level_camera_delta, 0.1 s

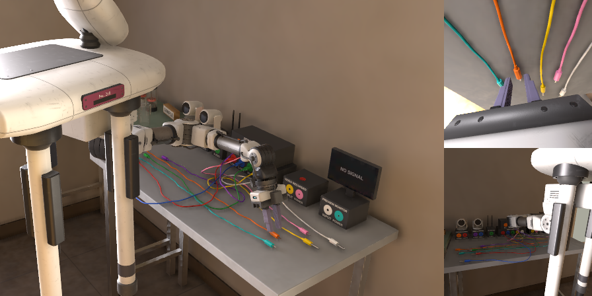R 210 843 1365, 23 93 -30, 79 0 62, 26. Base. Camera 1729, 2 40 92, 100 -6 0

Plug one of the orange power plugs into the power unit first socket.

R501514501500499500500 B500500500
